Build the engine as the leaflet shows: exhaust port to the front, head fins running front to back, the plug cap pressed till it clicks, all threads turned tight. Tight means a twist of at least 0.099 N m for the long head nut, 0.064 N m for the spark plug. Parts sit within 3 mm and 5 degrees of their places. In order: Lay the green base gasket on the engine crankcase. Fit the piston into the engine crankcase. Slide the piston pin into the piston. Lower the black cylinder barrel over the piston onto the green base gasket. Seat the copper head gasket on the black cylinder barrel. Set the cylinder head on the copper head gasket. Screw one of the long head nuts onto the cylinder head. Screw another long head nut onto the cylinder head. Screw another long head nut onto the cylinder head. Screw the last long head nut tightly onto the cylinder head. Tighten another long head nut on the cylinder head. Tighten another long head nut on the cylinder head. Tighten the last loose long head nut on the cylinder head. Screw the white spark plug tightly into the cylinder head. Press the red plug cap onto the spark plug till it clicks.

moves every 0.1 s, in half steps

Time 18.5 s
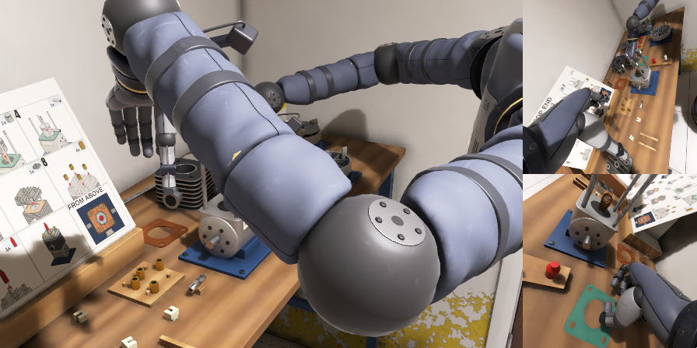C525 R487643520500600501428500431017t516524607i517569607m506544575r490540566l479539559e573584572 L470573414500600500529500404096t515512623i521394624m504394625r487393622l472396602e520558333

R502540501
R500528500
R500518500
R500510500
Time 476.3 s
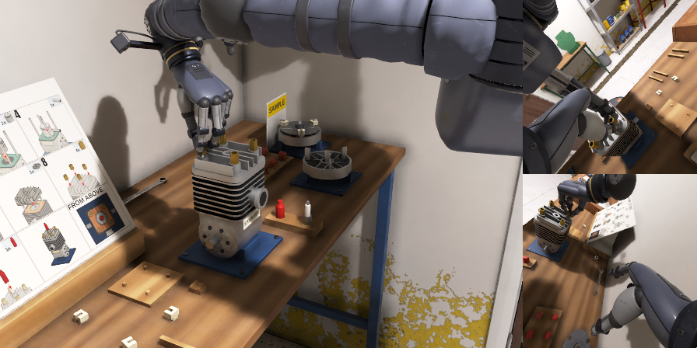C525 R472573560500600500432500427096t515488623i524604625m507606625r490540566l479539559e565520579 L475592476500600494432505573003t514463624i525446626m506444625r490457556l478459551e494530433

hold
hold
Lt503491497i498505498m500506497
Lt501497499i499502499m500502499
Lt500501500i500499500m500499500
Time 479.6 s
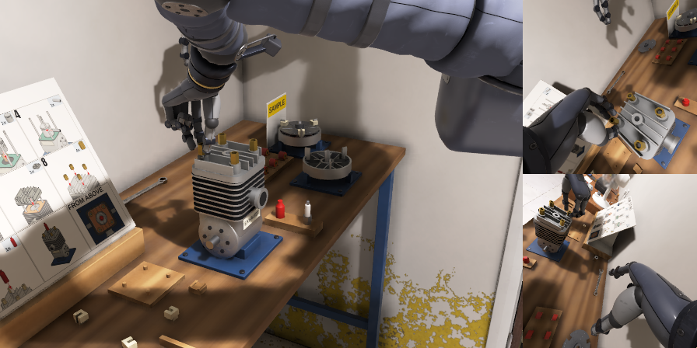C525 R472573560500600500432500427096t515488623i524604625m507606625r490540566l479539559e565519579 L475591475500600500565500424018t515470624i524437625m506436625r490460566l479461559e487512381

L501502502500410500500
L501500502500398500500e495498573
L501502502500388500500
L499504502498384499500e504502602
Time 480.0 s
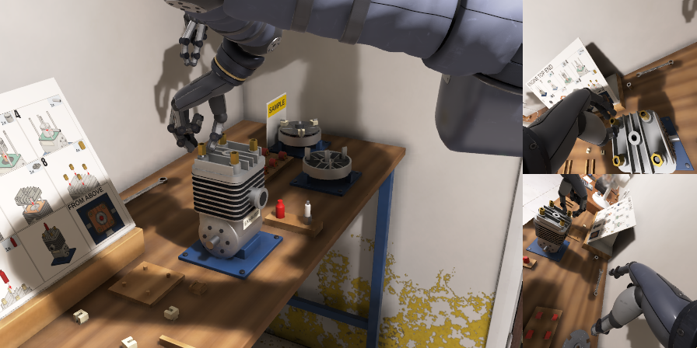C525 R472573560500600500432500427096t515488623i524604625m507606625r490540566l479539559e565519579 L475591476500600501600500491018t515470624i524437625m506436625r490460566l479461559e486514396

L499504502498384499500
L502502501498384499500
L504504501498392499500e514526580
L502502501498432499500
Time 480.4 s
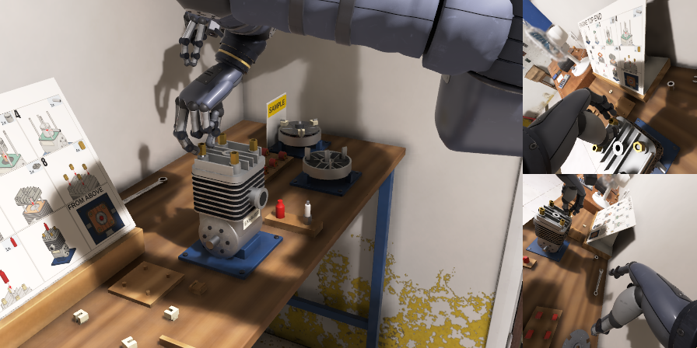C525 R472573560500600500432500427096t515488623i524604625m507606625r490540566l479539559e565519579 L475591476499600500576500565018t515470624i524437625m506436625r490460566l479461559e488519415

L502502501500474500500
hold
hold
L501502498
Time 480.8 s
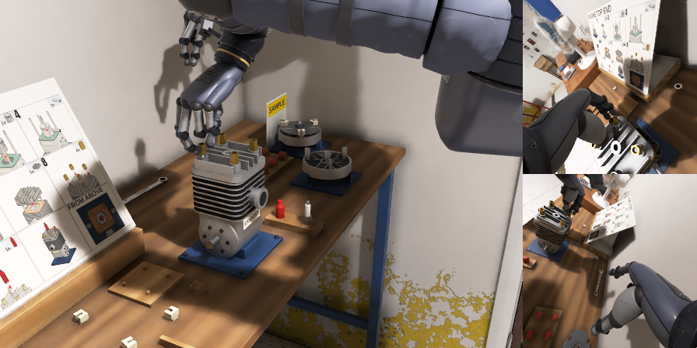C525 R472573560500600500432500427096t515488623i524604625m507606625r490540566l479539559e565519579 L475591476499600501573500568018t515470624i524437625m506436625r490460566l479461559e489520418

hold
Lt500496500i500505500m500505500
hold
Li500506500m500505500
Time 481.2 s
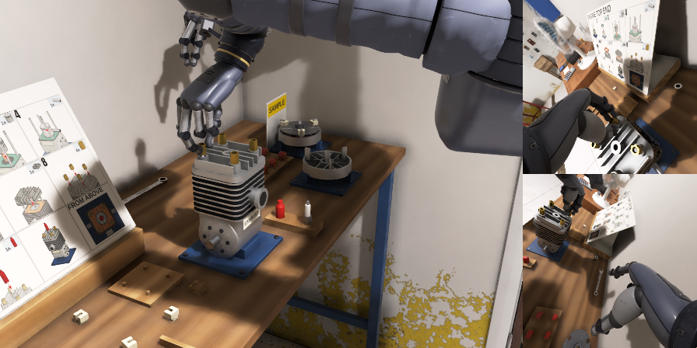C525 R472573560500600500432500427096t515488623i524604625m507606625r490540566l479539559e565519579 L475591476499600500573500568011t515467624i524441626m506441625r490460566l479461559e489520417

Lt500497500i500506500m500505500
Lt500501500i500506500m500505500
Li500502500m500501500
Lt500495498i499502498m500502498r500500499
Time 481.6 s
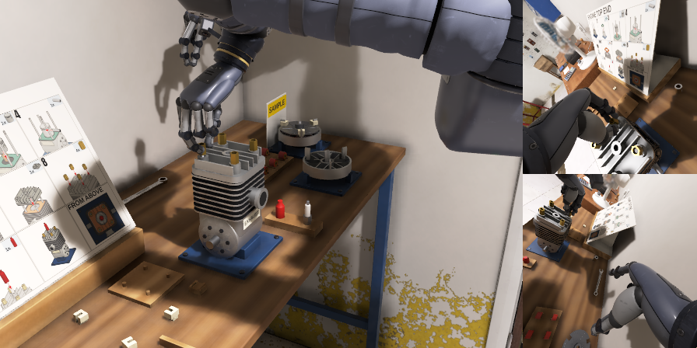C525 R472573560500600500432500427096t515488623i524604625m507606625r490540566l479539559e565519579 L475591476499600500573500568009t515468624i524444626m506443626r490460566l479461559e489520417

Lt501489497i498504498m500503498r500500497l500500498
Lt501486496i498505497m500505497
Lt501488497i499506498r500500497l501500497
L500502500500526500500r500500497
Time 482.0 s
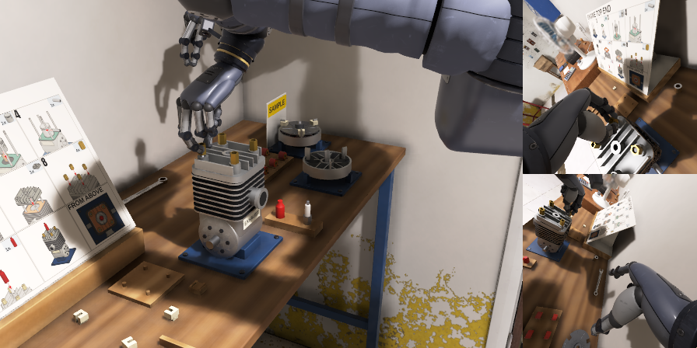C525 R472574560500600500432500427096t515488623i524604625m507606625r490540566l479539559e565519579 L475591476499600500574500567006t516464624i524444625m506443625r490460563l479461557e489520418

L501502498500572500500m500506498l501499498
L499502496500604500500t500490497r500500497l500500498e489466425
L501502496500614500500m500507497l500500498
L501502496500614500500m499506497r500499497l500500498e494476399
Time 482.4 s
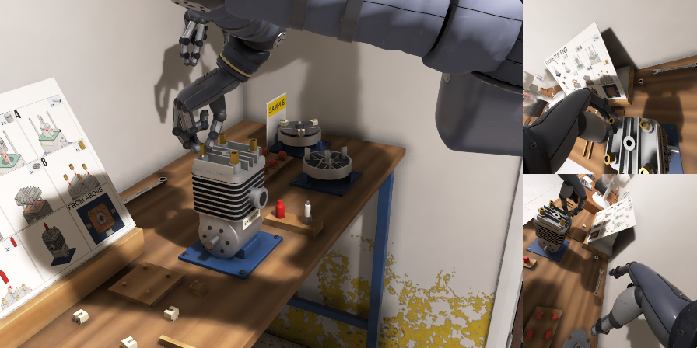C525 R472573560500600500432500427096t515488623i524604625m507606625r490540566l479539559e565519579 L475591476500600500600500498006t516465624i524445625m507443625r490460560l479460554e486515404

L501502496500614500500
L501502496500610500500r500499498l500499498e504488400
L499502496501604498500
L499504496501594498500r499499498l500499498e511478443
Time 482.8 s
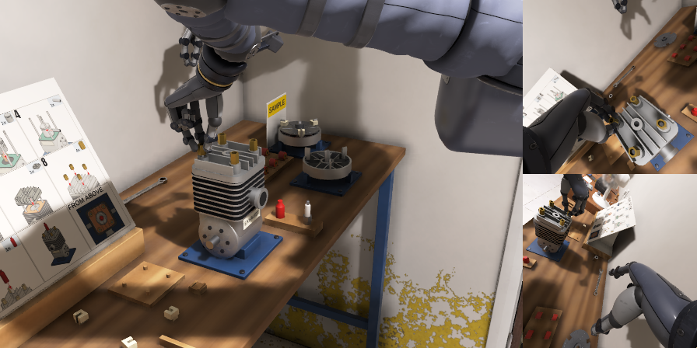C525 R472573560500600500432500427096t515488623i524604625m507606625r490540566l479539559e565519579 L475591476501600499568499427005t516464624i524444625m506443625r490459557l478459552e487513384

L499502496502576499500e513466475
L499502498502558501500
L499502498500550500500
L499502498500550500500
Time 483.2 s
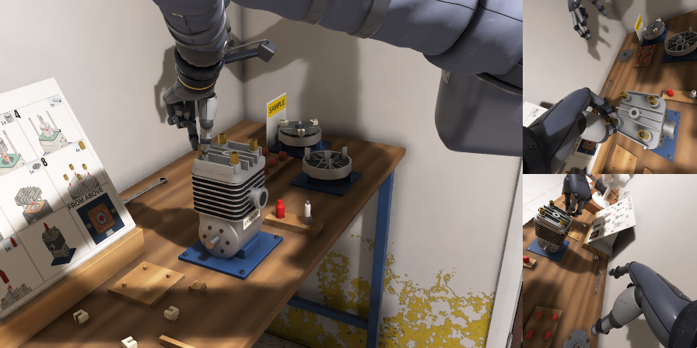C525 R472574560500600500432500427096t515488623i524604625m507606625r490540566l479539559e565519579 L475591475500600499529500404005t516464624i524444625m506443625r490458556l478459551e488508381

L498502499501552498500e491556473
L498502499501556498500e486598467
L497502497501560498500e489608478
L497502497500562500500e492598498
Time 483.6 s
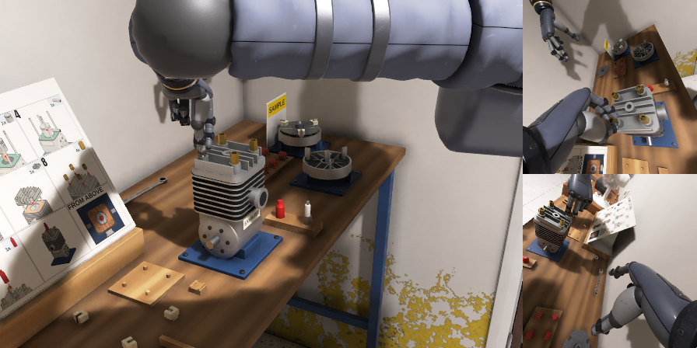C525 R472573560500600500432500427096t515488623i524604625m507606625r490540566l479539559e565519579 L475591475501600500487500401005t516464624i524444625m506443625r490458556l478459551e486526376

L497502497500572500500
L497504497500586500500t498491497r500499500
L496504499500600500500
L496504499499608502500e495514598
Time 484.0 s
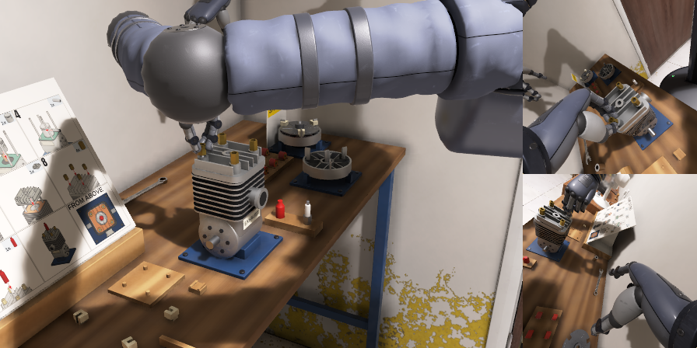C525 R472573560500600500432500427096t515488623i524604625m507606625r490540566l479539559e565519579 L475591475501600500429500430005t515463624i524444625m506442625r490457556l478459551e485539386

L498504499499614502500
L498504501498616501500e508486626
L498502501498616501500
L498502501499616502500
